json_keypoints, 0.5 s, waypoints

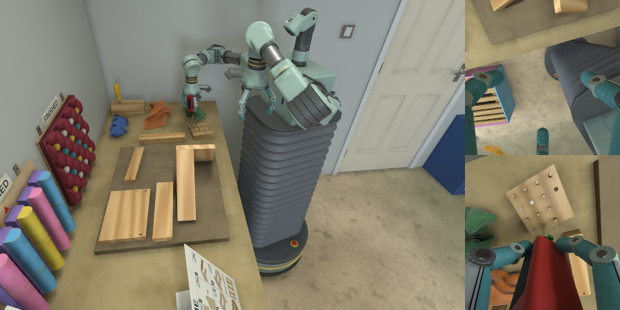R 371 -380 170, -1 -3 -100, 87 50 -2, 38, tips 0 -23 145, 25 13 146, -26 14 146. L 316 156 436, 0 0 -100, 0 -100 0, 108, tips 0 62 147, 54 -31 147, -54 -31 147. Base. Camera 752 882 900, -36 -69 -63, -91 41 6
{"right": {"points": [372.0, -376.5, 289.7, 346.1, -394.3, 170.4, 396.1, -365.7, 169.1], "thumb": [0.0, -22.9, 145.3], "index": [24.8, 13.2, 146.0], "middle": [-25.7, 14.2, 145.9]}, "left": {"points": [316.3, 155.6, 556.1, 315.7, 92.1, 436.0, 316.2, 219.7, 436.2], "thumb": [0.0, 61.8, 146.7], "index": [53.6, -31.1, 146.7], "middle": [-53.6, -30.5, 146.9]}, "base": [0.0, 0.0, 0.000]}

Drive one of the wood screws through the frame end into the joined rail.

{"right": {"points": [370.9, -375.8, 283.0, 351.5, -389.9, 163.5, 388.7, -368.7, 162.6], "thumb": [1.0, 8.0, 127.2], "index": [-24.2, -9.8, 103.0], "middle": [21.2, -6.0, 108.9]}, "left": {"points": [315.6, 156.6, 556.1, 315.0, 92.8, 436.0, 315.6, 220.9, 436.3], "thumb": [0.0, 62.2, 146.6], "index": [53.9, -31.3, 146.7], "middle": [-53.9, -30.6, 146.8]}}
